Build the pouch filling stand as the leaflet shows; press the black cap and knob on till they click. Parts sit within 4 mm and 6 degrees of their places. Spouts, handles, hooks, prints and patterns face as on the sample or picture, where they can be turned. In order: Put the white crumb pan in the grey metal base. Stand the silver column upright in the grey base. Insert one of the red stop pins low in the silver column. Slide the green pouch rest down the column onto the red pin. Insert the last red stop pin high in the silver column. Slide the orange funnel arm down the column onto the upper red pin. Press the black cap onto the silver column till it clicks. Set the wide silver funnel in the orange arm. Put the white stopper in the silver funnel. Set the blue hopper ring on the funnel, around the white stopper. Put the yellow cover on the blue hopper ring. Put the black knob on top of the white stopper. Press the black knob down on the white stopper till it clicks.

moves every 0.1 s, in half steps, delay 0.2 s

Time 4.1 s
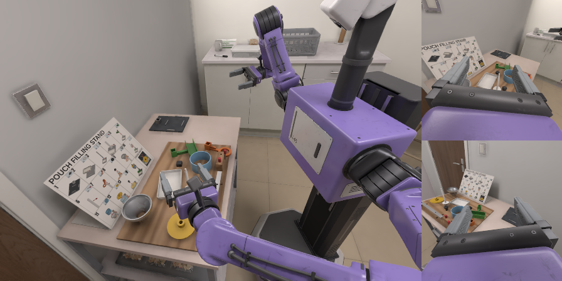C537 R524601499407507465464470588094e552534468 L474602347456507590589514542094e570574263

hold
B500500502
B500500506
B500500513
B500500521
L500500498 B500500528
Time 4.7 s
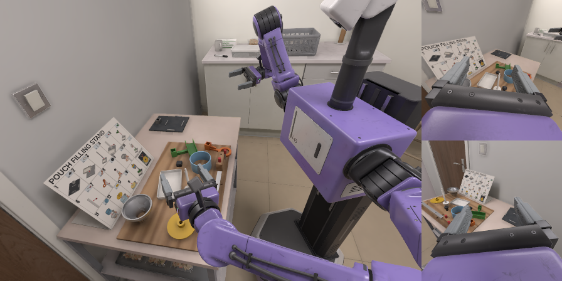C537 R523601498407507464463470588094e552534467 L474602346455507589589514543094e571574263

B500500534
R498500498 L502500498 B500500540
B500500546
B500500552
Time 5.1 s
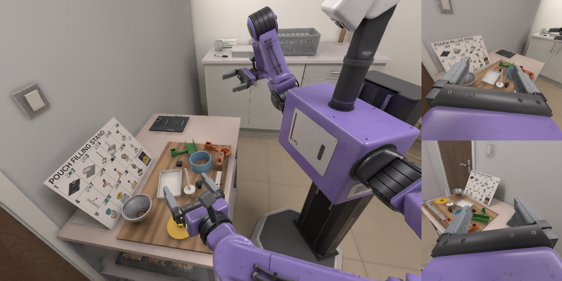C537 R513601489411507455455470584094e544534461 L479602333447507584584514552094e584574260

L500500498 B500500557
B500500562
B500500567
L502500500 B500500571
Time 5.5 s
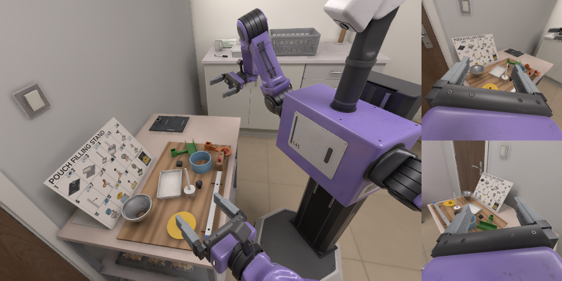C537 R500601475418507443444470577094e536534454 L488602316436507576576514563094e600574259

R500498498 B500500575
B500500578
B500500582
B500500584
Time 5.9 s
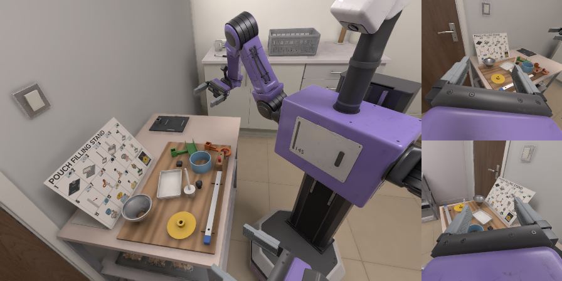C537 R482601448434507425427470561094e522534433 L509602290419507559559514579094e634574261

B500500587
B500500588
B500500589
B500500589
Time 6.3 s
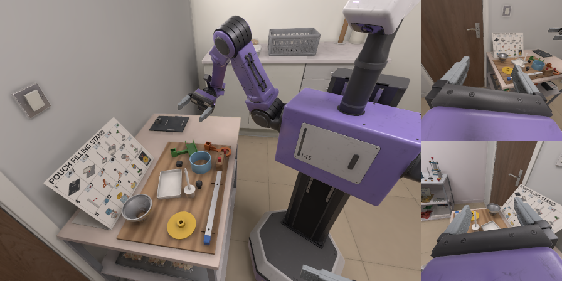C537 R472601420452507413416470544094e515534417 L532602272409507540541514590094e657574269

L502498500 B500500589
B500500589
B500500588
L500500500 B500500586
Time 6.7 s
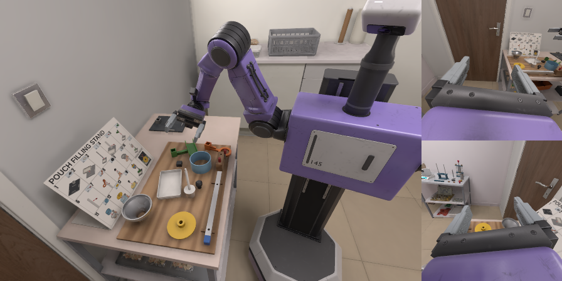C537 R469601380479507403406470518094e511534387 L569602256401507512513514598094e692574291

B500500583
B500500580
B500500578
B500500574
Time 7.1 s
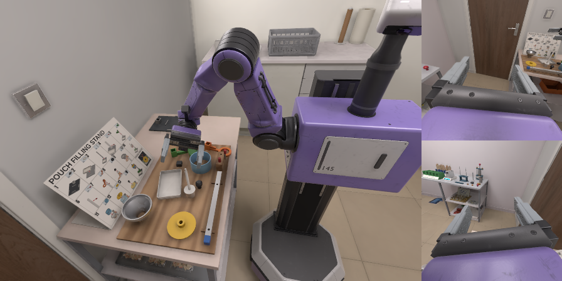C537 R475601347503507400405470495094e514534364 L602602251401507488489514598094e713574315

B500500570
B500500565
L498500500 B500500560
B500500554
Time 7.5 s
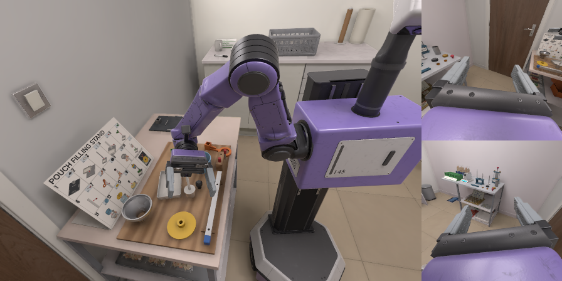C537 R485601324521507402407470478094e519534350 L628602252405507470471514595094e724574333

R498500502 B500500549
B500500544
L498500500 B500500538
B500500531
